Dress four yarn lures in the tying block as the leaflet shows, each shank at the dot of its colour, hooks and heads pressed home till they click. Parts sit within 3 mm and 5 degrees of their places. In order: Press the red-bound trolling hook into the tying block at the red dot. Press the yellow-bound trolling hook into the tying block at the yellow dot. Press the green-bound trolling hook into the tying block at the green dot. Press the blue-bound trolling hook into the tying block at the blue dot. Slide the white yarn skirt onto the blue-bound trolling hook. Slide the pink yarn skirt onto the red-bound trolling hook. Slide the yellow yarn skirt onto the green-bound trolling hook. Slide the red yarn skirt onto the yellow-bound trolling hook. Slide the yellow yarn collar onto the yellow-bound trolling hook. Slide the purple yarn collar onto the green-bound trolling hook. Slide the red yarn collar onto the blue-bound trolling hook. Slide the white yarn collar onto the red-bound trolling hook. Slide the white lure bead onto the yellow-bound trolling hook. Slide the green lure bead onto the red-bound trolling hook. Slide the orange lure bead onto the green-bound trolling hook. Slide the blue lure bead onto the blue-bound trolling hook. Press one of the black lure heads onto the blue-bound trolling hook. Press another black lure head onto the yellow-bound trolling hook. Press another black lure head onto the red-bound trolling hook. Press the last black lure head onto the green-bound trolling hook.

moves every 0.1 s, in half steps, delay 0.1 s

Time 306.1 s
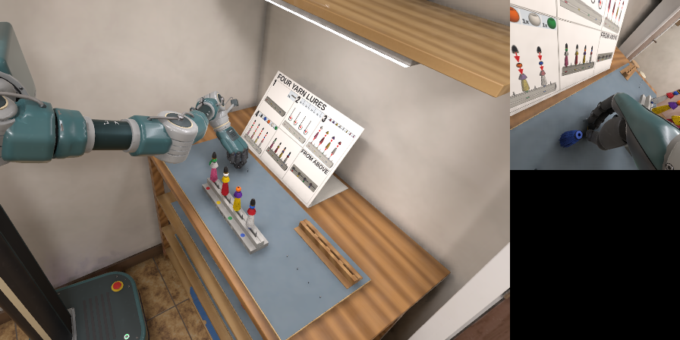C541 R503681465500600500582500442008t515534625i523559625m506557627r490540566l478539559e466611400

R499500499t500500499i500495500
hold
Rt501509498i500499499m500496499
Rt501516496i499497498m499494498r500500497l500500497
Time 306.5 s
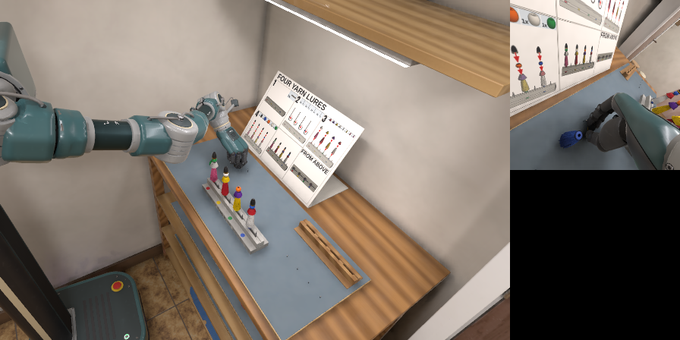C541 R503681465500600500582500442008t515533625i524555626m506557625r490540566l478539559e466611400

Rt502520493i498494497m499492496l501500497
Rt501512496i498495498m500493497r500500497
R497498497i499494498m500493497r500500497l501501498
Rt500510497l501500498
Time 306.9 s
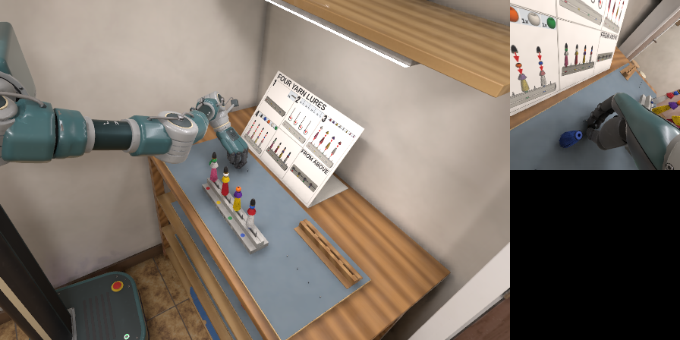C541 R503681465500600500582500442005t516537624i523556625m506557625r490540563l479539557e466611400

Rr500500497l500500498
Rr500500497l500500498
hold
R500492497m500494497r500501497l500501498
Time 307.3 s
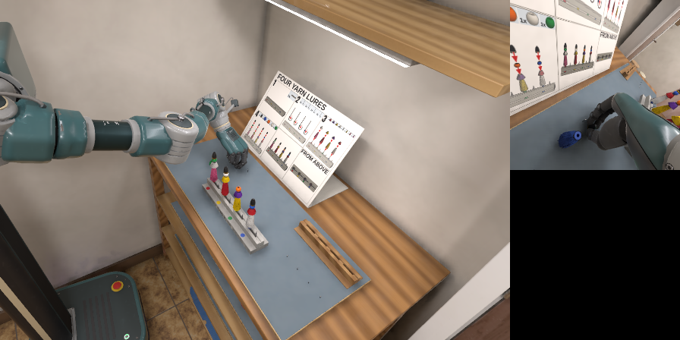C541 R503681465500600500582500442005t516536624i524555625m506556625r490540559l479540554e466612400

R502478490
R510462475500494500500
R521450454500484500500r499501499l500501499
R530448438500474500500t500512496l500501499e563470412
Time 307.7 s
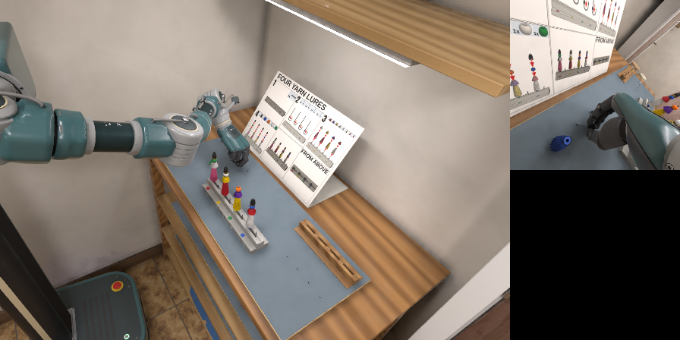C541 R505676462500600500583500445005t516536624i524555625m506556625r490541557l479541552e469610396

R531452430499468499500r499501499e559468401
R528458432499464499500t500514495i498494497m499493496r500502499e550470402
R522462438500462500500t500516494i498493497m499492496e540472403
R516464440500464500500i498492497e531470405
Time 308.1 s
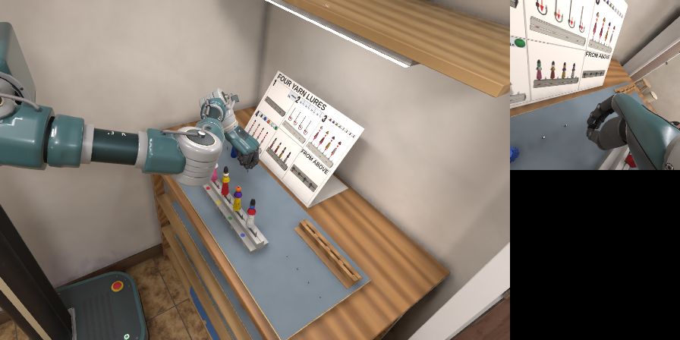C541 R511667447501600500594499466004t515536624i524555625m506556625r490543556l478542551e482604375

R511464440499464499500t499510496i499495498m500494497
R506466441499464499500t499510497
R503464441501462499500
R496464439501462499500t500511497
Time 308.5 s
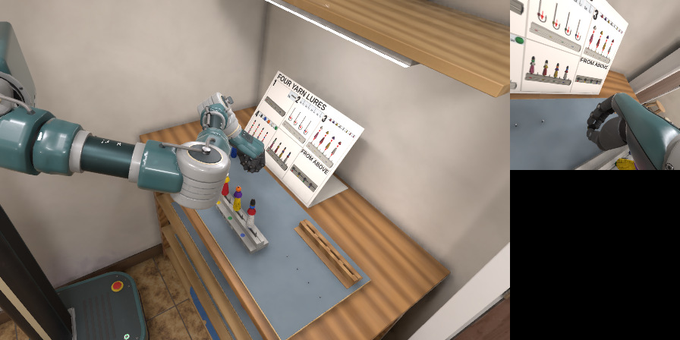C541 R514659434502600500600498493005t515536624i524555625m506556625r490543556l478542551e487598355

R491464439499464499500
R485464438499464499500e493466405
R480464435500464500500
R474464432500464500500
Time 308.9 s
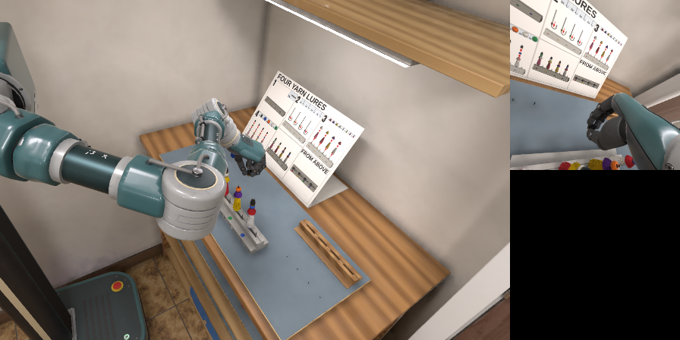C541 R512652421504600501598496520005t515536624i524555625m506556625r490543556l478542551e486592335

R471464429500466500500
R475470436499474499500
R480482451500486500500t500512496
R486494472500494500500
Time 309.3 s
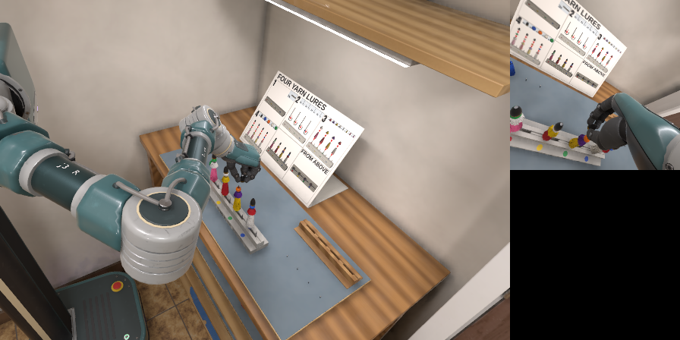C541 R508645407504600501591496540005t515536624i524555625m506556625r490543556l478542551e480587314

hold
R497500500t500511496
R499500501499500501500
hold
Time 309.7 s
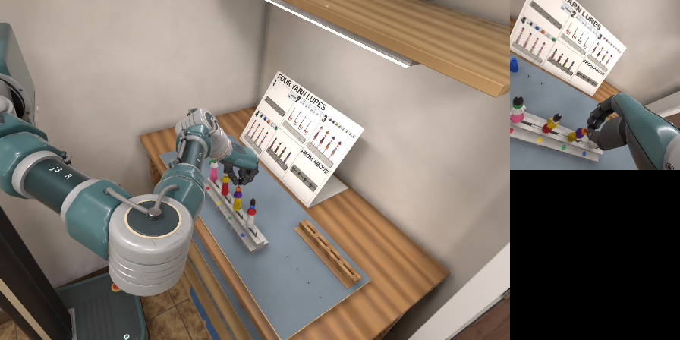C541 R507645404504600501591496542005t515536624i524555625m506556625r490543556l478542551e478586310

R497498500
R496500501494500500500
R494502503486500499500
R494504505484500501500
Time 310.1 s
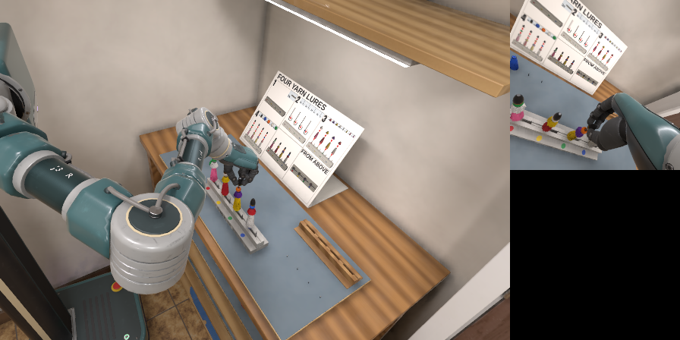C541 R506645404504600498591497542005t515536624i524555625m506556625r490543556l478542551e478586310

R496504504490500501500
R496504501
R496506498
R496510501
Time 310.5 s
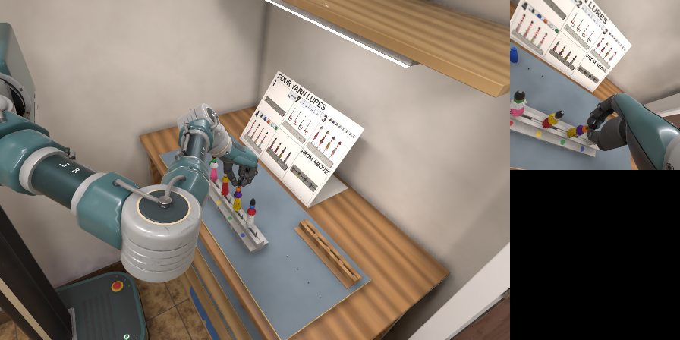C541 R506646404503600492591500542005t515536624i524555625m506556625r490543556l478542551e480586314

R497512503
R499514501t501512496i498495498
R499516499t501514496i498494498m500493497e499502499
R499516499t501516495m500492497e499500496
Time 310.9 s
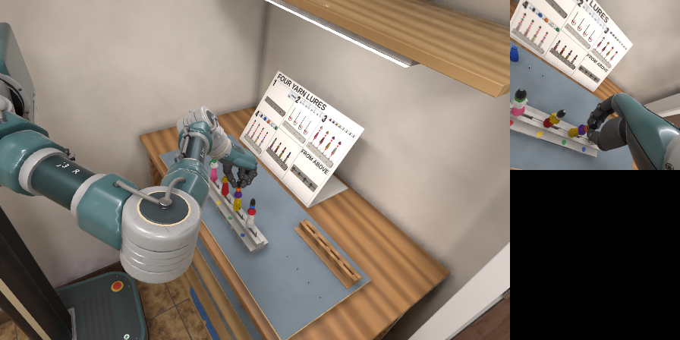C541 R506648405503600493591500542004t514536624i523555624m506556624r490543556l478542551e480587314

R497516500i499493498e500500500
R497514500e499504496
hold
R497504500
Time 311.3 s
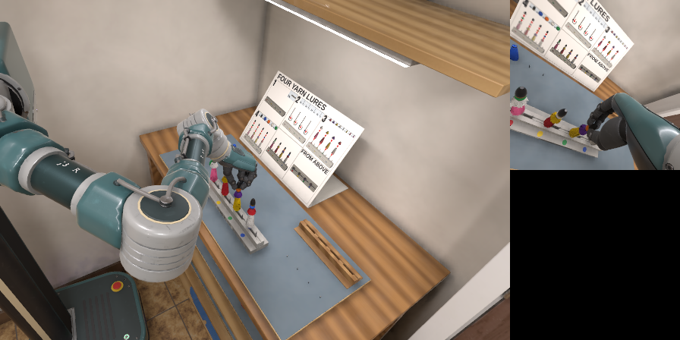C541 R506649405504600493591500542004t514536624i523554625m506555625r490543556l478542551e480586314

R497494500
R497492500
R497492500
Rt501511497i499495498m500495498
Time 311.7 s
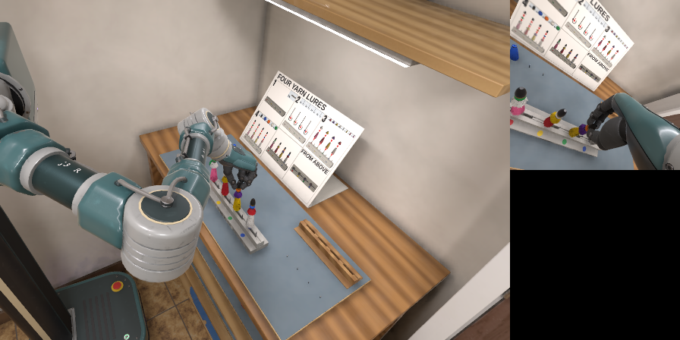C541 R506649404503600492591501542004t515536624i524555625m506556625r490543556l478542551e480586314

Rt501513496i498494498m500494497
Rt501515495i498493497m500493496
Rt501517494i498492497m499492496
Rt501516494
hold
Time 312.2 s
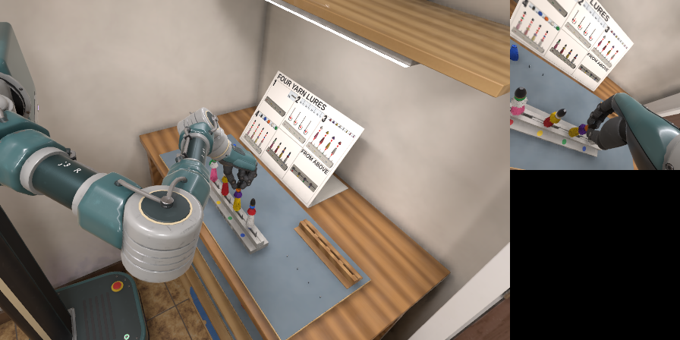C541 R506649404503600492591501542005t515536625i524555625m506556625r490543556l478542551e480586314

hold
R497500500t500508497i499496498m500496498
R499504501t500499500i500499500m501500500
R497504500t500499500i500501500m500501500
